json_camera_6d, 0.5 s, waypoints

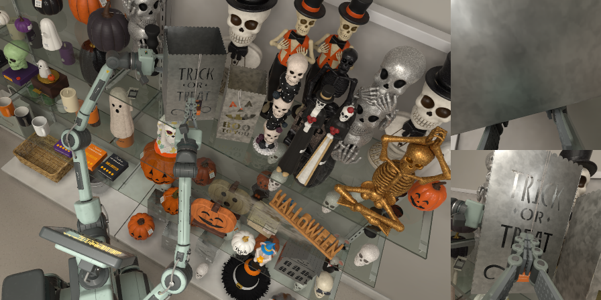R -114 -157 1194, 3 -90 44, 99 10 13, 0. L -156 -313 1303, 94 0 33, -27 59 77, 44. Camera 2412, 16 -58 -80
{"right": {"position": [-0.114, -0.157, 1.194], "rotation": [0.156, -0.434, -0.887, 0.987, 0.098, 0.125], "gripper": 0.000}, "left": {"position": [-0.156, -0.313, 1.303], "rotation": [0.192, 0.811, -0.553, -0.266, 0.585, 0.766], "gripper": 0.044}}

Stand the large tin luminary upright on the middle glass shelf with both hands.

{"right": {"position": [-0.115, -0.166, 1.198], "rotation": [0.155, -0.432, -0.888, 0.987, 0.098, 0.125], "gripper": 0.000}, "left": {"position": [-0.137, -0.303, 1.302], "rotation": [0.194, 0.810, -0.553, -0.261, 0.586, 0.767], "gripper": 0.044}}
